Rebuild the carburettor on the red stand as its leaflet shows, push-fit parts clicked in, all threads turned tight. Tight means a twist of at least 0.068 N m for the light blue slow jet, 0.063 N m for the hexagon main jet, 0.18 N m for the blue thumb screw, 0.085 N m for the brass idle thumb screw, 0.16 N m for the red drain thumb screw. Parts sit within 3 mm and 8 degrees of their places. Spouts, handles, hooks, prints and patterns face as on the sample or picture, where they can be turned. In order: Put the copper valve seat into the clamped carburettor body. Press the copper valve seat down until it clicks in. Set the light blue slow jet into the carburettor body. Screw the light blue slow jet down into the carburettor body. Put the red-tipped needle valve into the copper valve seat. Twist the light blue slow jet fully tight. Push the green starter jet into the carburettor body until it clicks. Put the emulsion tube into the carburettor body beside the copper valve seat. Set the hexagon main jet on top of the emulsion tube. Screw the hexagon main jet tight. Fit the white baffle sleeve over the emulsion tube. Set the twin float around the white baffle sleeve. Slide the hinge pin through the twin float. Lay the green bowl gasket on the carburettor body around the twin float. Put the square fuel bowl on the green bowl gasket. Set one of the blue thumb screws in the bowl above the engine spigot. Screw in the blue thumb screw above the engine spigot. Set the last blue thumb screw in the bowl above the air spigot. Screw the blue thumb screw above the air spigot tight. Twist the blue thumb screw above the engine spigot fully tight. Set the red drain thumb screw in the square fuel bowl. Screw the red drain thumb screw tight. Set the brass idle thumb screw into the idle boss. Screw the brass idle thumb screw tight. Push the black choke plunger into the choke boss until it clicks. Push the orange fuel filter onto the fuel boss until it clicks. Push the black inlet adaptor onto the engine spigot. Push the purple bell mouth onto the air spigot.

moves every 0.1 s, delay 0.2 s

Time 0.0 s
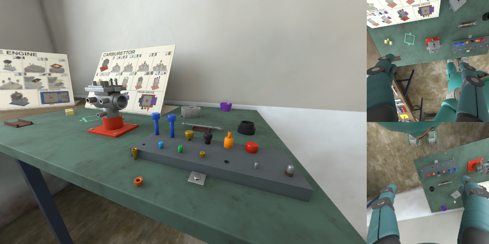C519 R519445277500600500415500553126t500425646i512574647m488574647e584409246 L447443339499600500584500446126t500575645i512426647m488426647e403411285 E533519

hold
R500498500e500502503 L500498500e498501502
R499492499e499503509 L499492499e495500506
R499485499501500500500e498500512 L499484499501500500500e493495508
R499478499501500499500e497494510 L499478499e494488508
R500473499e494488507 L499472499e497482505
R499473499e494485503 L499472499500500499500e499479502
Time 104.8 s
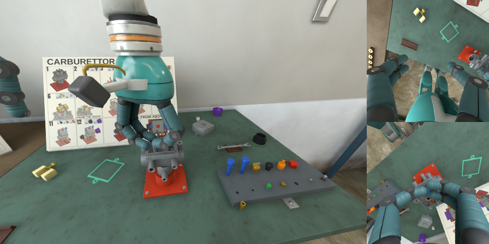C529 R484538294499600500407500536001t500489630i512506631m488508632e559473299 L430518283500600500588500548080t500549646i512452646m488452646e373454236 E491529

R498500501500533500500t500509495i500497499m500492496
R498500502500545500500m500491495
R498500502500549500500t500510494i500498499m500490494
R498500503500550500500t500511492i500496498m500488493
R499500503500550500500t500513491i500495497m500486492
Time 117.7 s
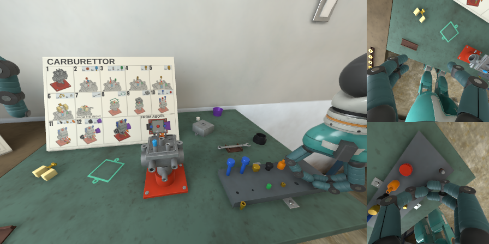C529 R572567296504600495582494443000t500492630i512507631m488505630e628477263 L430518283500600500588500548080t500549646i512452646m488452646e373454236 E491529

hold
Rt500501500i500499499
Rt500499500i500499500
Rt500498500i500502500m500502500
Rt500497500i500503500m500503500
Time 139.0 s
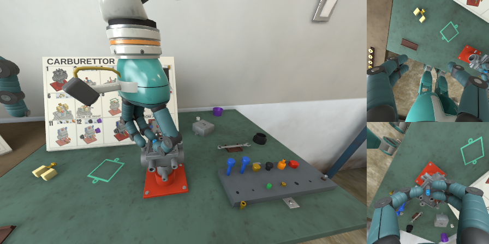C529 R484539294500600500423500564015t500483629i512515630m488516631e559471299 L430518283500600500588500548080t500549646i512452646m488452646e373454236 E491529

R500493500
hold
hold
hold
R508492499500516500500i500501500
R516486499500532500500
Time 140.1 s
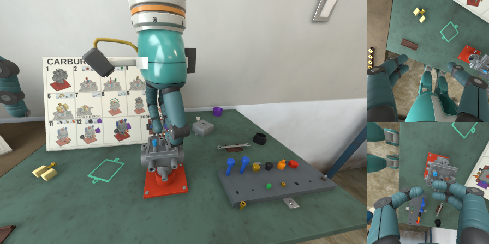C529 R493533294500600500465500594016t500483629i512516631m488516631e568467298 L430518283500600500588500548080t500549646i512452646m488452646e373454236 E491529

R529513498500538500500
R530513498500538500500
R530513498499538500500
R530514498499539500500
R529513499500539500500e527503488
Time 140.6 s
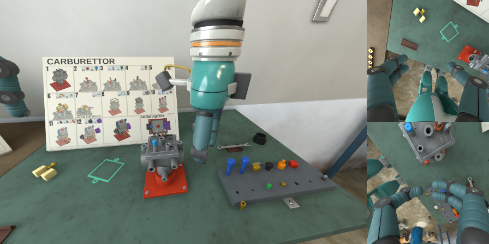C529 R511541293500600500543500590016t500483629i512516631m488516631e588472294 L430518283500600500588500548080t500549646i512452646m488452646e373454236 E491529

R530513499500539500500e527502487
R530513498500538500500
R530515498500538500500
R530512499500538500500
R530513498500538500500
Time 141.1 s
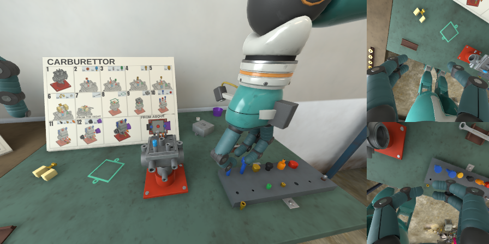C529 R526548292499600500589501546016t500483629i512516631m488516631e600474289 L430518283500600500588500548080t500549646i512452646m488452646e373455236 E491529

R529513498500538500500
R526512499500534500500
R521511499500527500500
R513513499500518499500
R506515500500509499500e501504498
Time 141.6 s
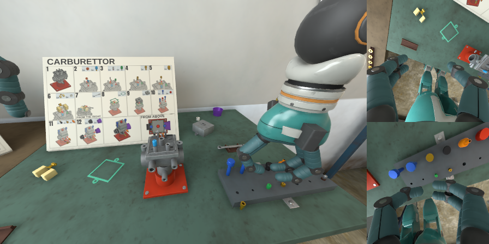C529 R541555292499600500598501478016t500483629i512516631m488516631e613476279 L430518283500600500588500548080t500549646i512452646m488452646e373454236 E491529

R502510500e499502500
hold
R500501499
hold
hold
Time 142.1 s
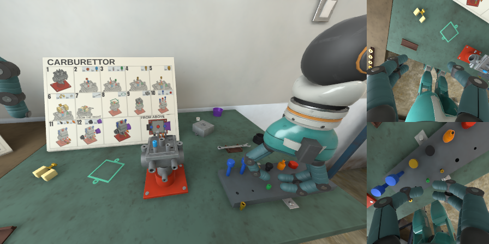C529 R545560291500600500592500461016t500483629i512516631m488516631e615478277 L430518283500600500588500548080t500549646i512452646m488452646e373455236 E491529

R500508500t500501500i500499500m500499500
R501515500t500503499i500498499m500498499
R501516500t500501500i500499500m500499500
R500512500t500503499i500498499m500498499
R500509500t500499500i500501500m500501500
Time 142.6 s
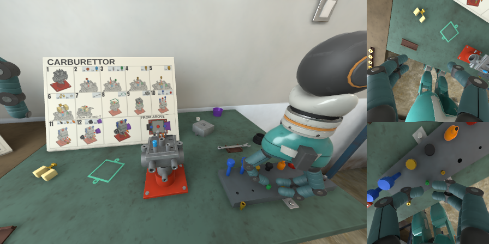C529 R546564291500600500592500461013t500484629i512515630m488515630e615480277 L430518283500600500588500548080t500549646i512452646m488452646e373455236 E491529

R500506500t500501500i500499500m500499500
Rt500502499i500498499m500498499
Rt500502499
Rt500499501i500501501m500501501
Rt500499501i500500501m500501501
Rt500503501i500497501m500497501
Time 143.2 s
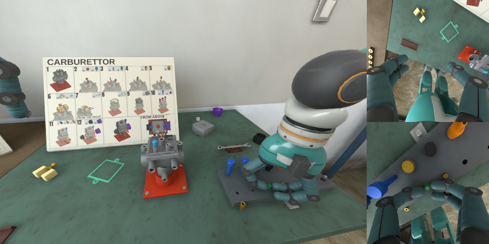C529 R545568291500600500592500461011t500486629i512514630m488514630e614483277 L430518283500600500588500548080t500549646i512452646m488452646e373455236 E491529

Ri500495500m500495500
Rt500505500i500495500
Rt500504500i500495500m500495500
Rt500504500i500495500m500495500
Rt500498500i500501500m500495500
Rt500500499i500498499m500500499
Rt500502498i500497498m500501499
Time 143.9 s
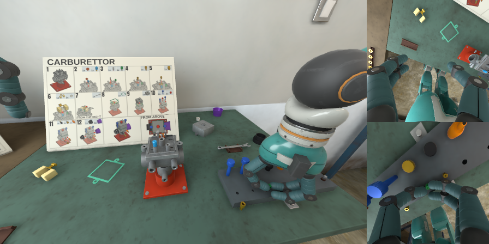C529 R545568291500600500592500461001t500490630i512509631m488507630e614483277 L430518283500600500588500548080t500549646i512452646m488452646e373455236 E491529

hold
Rt500503499m500499500
Rm500499500
hold
hold
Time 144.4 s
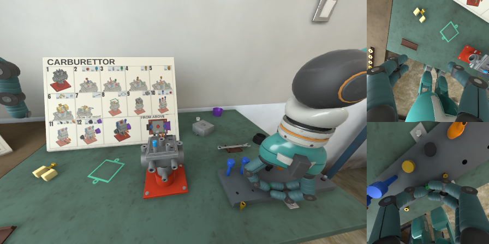C529 R545568291500600500592500461000t500490629i512509631m488506630e614483277 L430518283500600500588500548080t500549646i512452646m488452646e373455236 E491529

R500497500
R500493500
R500488500
R498485500500499501500
R489481501500493501500
R478476502500486500500
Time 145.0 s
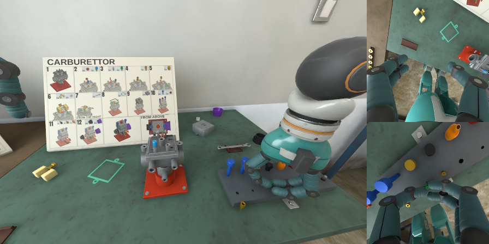C529 R545564291500600500592500461000t500490630i512509631m488506630e615481277 L430518283500600500588500548080t500549646i512452646m488452646e373455236 E491529

R466475503500479499500
R458476504500474500500e465493527
R455476504499472500500
R455476503499472500500
R455475504500472500500
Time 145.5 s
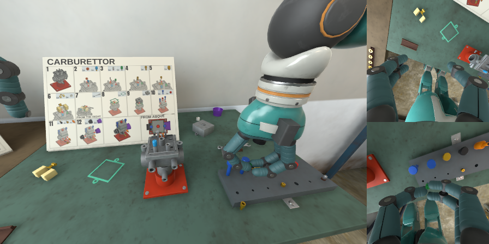C529 R529551293500600500600500496000t500490630i512509631m488506630e605477285 L430518283500600500588500548080t500549646i512452646m488452646e373454236 E491529

R454476504500472500500
R455477504500472500500
R456477504501472501500
R461479503501475501500
R467483502500479500500
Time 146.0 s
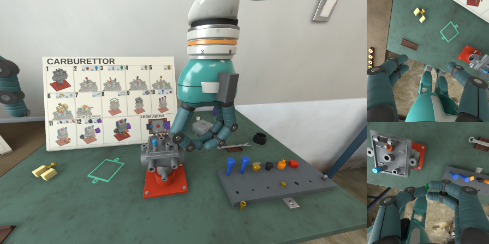C529 R505538294500600500588500547000t500490630i512509631m488506630e582472296 L430518283500600500588500548080t500549646i512452646m488452646e373454236 E491529

R479495502500487500500
R488504501500493501500
R496506501500497501500
hold
hold
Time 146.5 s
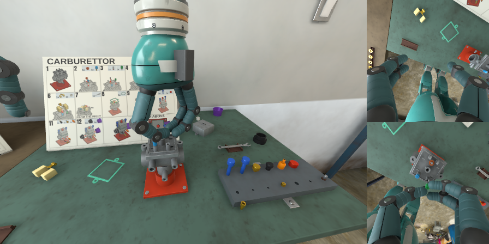C529 R492534295499600500572501570000t500490630i512509631m488506630e568470299 L430518283500600500588500548080t500549646i512452646m488452646e373454236 E491529

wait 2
R500501500
R501503500
R501505499
R501504500
R500503500i500496498
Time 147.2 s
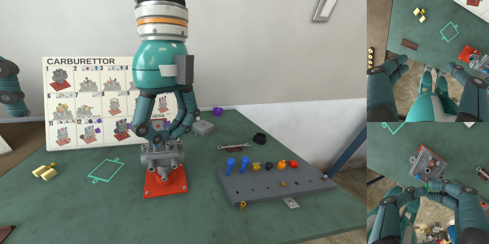C529 R492535295499600500572501570000t500490630i512509631m488506630e568471299 L430518283500600500588500548080t500549646i512452646m488452646e373454236 E491529

R500503500
hold
R500502500
R500502500
R500502500500500499500
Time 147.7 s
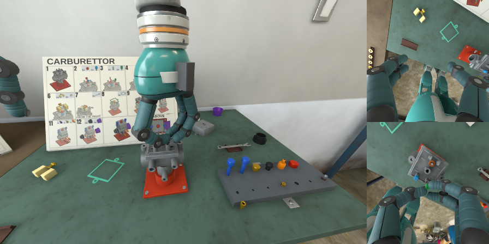C529 R492537295499600500572501570000t500490630i512509631m488506630e568472298 L430517283500600500588500548080t500549646i512452646m488452646e373454236 E491529

R500502500
R500503500
R500503500
R500503500
R500503500
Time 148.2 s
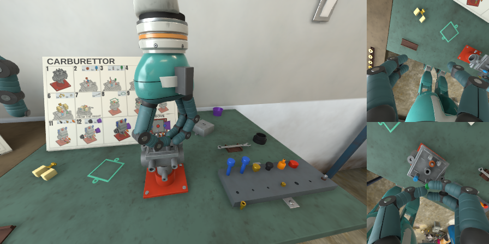C529 R492538295500600500572500570000t500490630i512509631m488506630e567472298 L430518283500600500588500548080t500549646i512452646m488452646e373454236 E491529

R500503500
R500503500
R500500500
hold
hold
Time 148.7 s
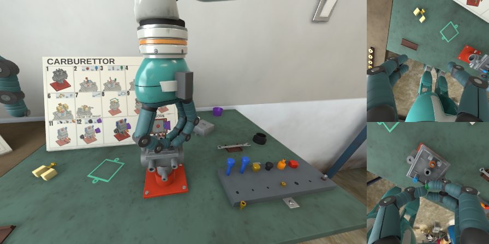C529 R492539295500600500572500570000t500490630i512509631m488506630e567473298 L430518283500600500588500548080t500549646i512452646m488452646e373454236 E491529

hold
hold
hold
Rt500504497i500495497m500498499
R500501500500500501500t500510494i500490495m500494497
R500502500t500516489i500485491m500489493
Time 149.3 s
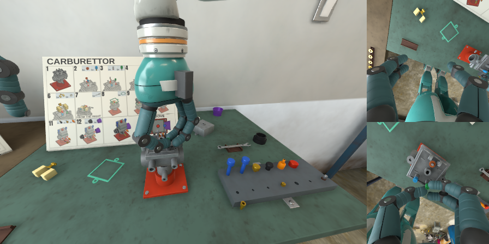C529 R492539295500600500572500570000t500490630i512509631m488505629e567473298 L430518283500600500588500548080t500549646i512452646m488452646e373454236 E491529

R500502500t500518486i500483489m500489492
Ri500482488m500491494
R500503501t500518487
hold
hold
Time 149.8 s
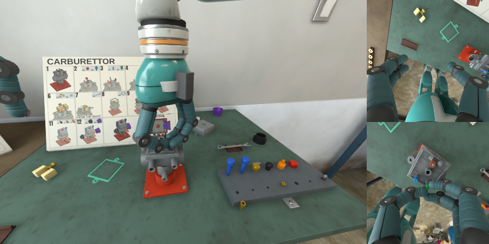C529 R492539295499600500572501570000t500492629i512510631m488500627e568473298 L430518283500600500588500548080t500549646i512452646m488452646e373454236 E491529

hold
R500504501
R500505501
R500506501
hold
hold
R500500501500500500500
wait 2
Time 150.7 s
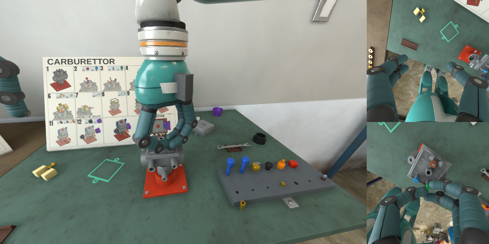C529 R492539295499600500572501570000t500492629i512510631m488499627e567474299 L430518283500600500588500548080t500549646i512452646m488452646e373454236 E491529

Ri500480488m500492494
R500500500
hold
hold
hold
Ri500482489m500492494
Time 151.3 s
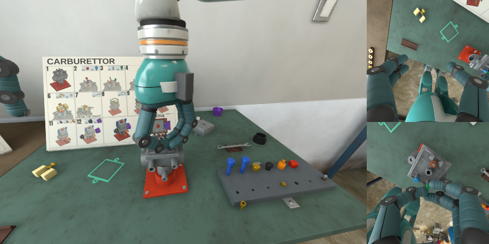C529 R492539295499600500572501570000t500492630i512510631m488499628e568474298 L430517283500600500588500548080t500549646i512452646m488452646e373454236 E491529

Rt500509494i500490495m500496497
Rt500499500i500499500m500501500
Rt500498500i500501500m500502500
Rt500496500i500503500m500504500
Rt500496500i500505500m500504500
Rt500492500i500509500m500512501
Ri500506500m500512502
Ri500502499m500510502
Rm500506502
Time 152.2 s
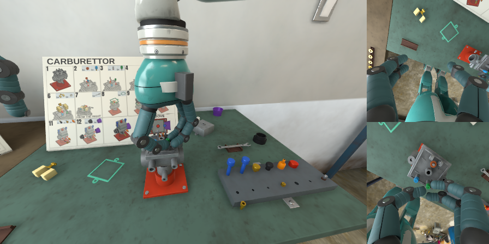C529 R492539295499600500572501570005t500487630i512515631m488505628e568474298 L430517283500600500588500548080t500549646i512452646m488452646e373454236 E491529

hold
Ri500499500
R500501501
R501498501
R501493501
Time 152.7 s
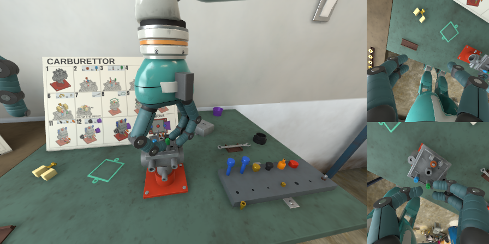C529 R492539295499600500572501570016t500482630i512517630m488515630e568474298 L430517283500600500588500548080t500549646i512452646m488452646e373454236 E491529

R500492500
R499496500
hold
R500500500
hold
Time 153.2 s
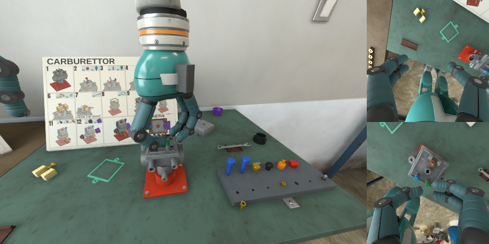C529 R492537295499600500572501570016t500482630i512516631m488515630e568472298 L430518283500600500588500548080t500549646i512452646m488452646e373454236 E491529

R512506495500510500500
R529517489500525500500
R542525484501535501500
R545525483502537501500
R544525483501538501500
R543525483501538501500
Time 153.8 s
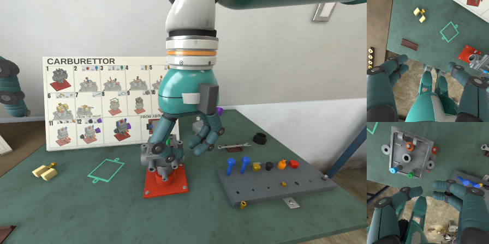C529 R503543291499600501590501544016t500482630i512516631m488515630e578476297 L430518283500600500588500548080t500549646i512452646m488452646e373454236 E491529

R540524484501535501500
R534521486501530501500
R524519491501521500500
R512518495500510500500
R503513498500503500500
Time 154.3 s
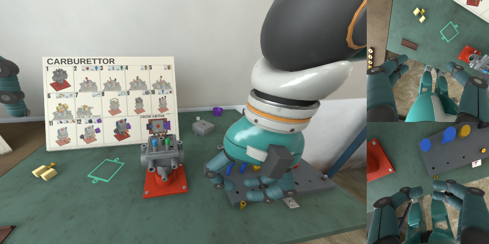C529 R525556283498600505598503481016t500482630i512516631m488515630e599484288 L430517283500600500588500548080t500549646i512452646m488452646e373454236 E491529

R500506500
hold
hold
hold
R500505501t500501500
R500510501499500500500t500503498i500498499m500498499
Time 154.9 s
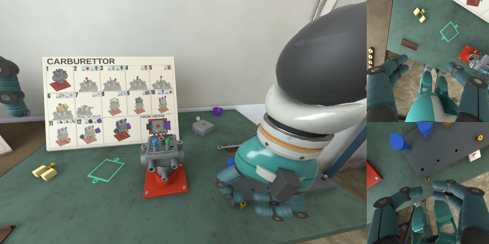C529 R528561282499600506596503471016t500482630i512516631m488515630e602487285 L430517283500600500588500548080t500549646i512452646m488452646e373454236 E491529

R500511501t500502500i500498500m500499500
R500510501t500502499i500499499
R501508500t500502500i500499500m500499500
R501506499t500499500i500500501m500501500
R500503500t500501500i500499500m500499500
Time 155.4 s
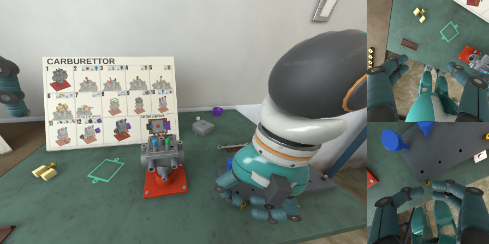C529 R528565282499600505596503471013t500485629i512515630m488514630e602490285 L430518283500600500588500548080t500549646i512452646m488452646e373454236 E491529

Rt500499500i500499500m500500501
hold
hold
R500500500
R500502500
R500503500
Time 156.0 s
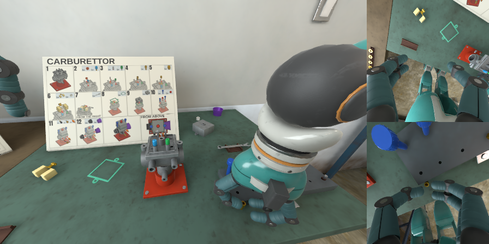C529 R528567282499600505596503471013t500484629i512514630m488514631e602491285 L430518283500600500588500548080t500549646i512452646m488452646e373454236 E491529

R500503500
R500503500
R500503500e498499502
R500503500
hold
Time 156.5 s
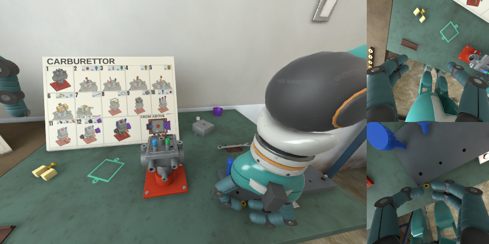C529 R528569282499600505596503471013t500484629i512514630m488514631e602492284 L430518283500600500588500548080t500549646i512452646m488452646e373454236 E491529

Rt500500501
hold
hold
Rt500500501 L500501500
hold
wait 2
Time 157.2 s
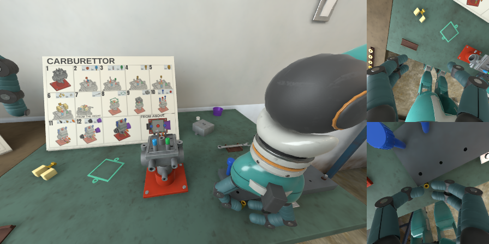C529 R528569282499600505596503471012t500485629i512514630m488514631e601491285 L430517283500600500588500548080t500549646i512452646m488452646e373454236 E491529

Rt500505500i500495500m500494499
hold
hold
Rt500504500i500495500m500495500
Ri500495500m500495500
Rt500501500i500501500
